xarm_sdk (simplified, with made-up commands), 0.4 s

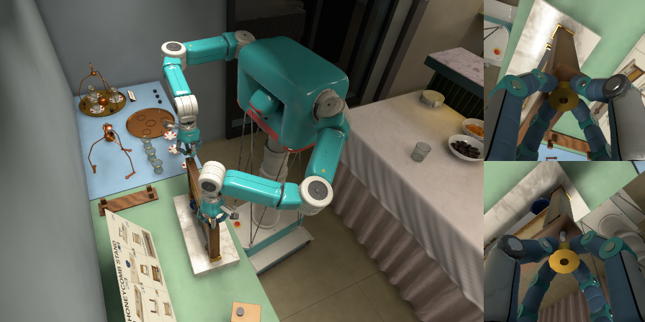R 444 -15 323, 0 -3 -100, -100 8 0, 19, tips 0 -16 122, 16 0 123, 0 17 122, -17 0 122. L 513 284 292, 0 0 -100, 46 89 0, 20, tips 0 16 122, 17 0 122, 0 -17 123, -17 0 122. Base. Camera 784 794 1160, -41 -57 -71, -83 55 4
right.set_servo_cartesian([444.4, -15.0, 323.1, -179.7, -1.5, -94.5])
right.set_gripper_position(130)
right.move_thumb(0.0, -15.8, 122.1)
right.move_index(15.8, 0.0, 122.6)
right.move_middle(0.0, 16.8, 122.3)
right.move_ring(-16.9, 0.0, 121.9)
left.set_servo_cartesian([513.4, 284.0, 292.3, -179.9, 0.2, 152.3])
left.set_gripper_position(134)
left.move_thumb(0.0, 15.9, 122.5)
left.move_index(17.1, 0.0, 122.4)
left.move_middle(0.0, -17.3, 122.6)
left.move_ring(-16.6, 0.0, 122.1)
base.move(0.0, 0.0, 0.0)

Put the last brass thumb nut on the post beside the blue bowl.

right.set_servo_cartesian([444.8, -15.1, 319.8, -179.8, -1.5, -94.4])
right.set_gripper_position(30)
right.move_thumb(0.0, 14.0, 99.3)
right.move_index(-25.2, 1.0, 85.6)
right.move_middle(-2.0, -23.2, 87.3)
right.move_ring(20.1, 2.0, 92.9)
left.set_servo_cartesian([513.4, 283.7, 293.6, -179.9, 0.3, 152.3])
left.set_gripper_position(33)
left.move_thumb(0.0, -7.5, 107.1)
left.move_index(-11.9, -1.0, 103.4)
left.move_middle(-1.5, 16.7, 97.6)
left.move_ring(10.4, -1.0, 105.1)
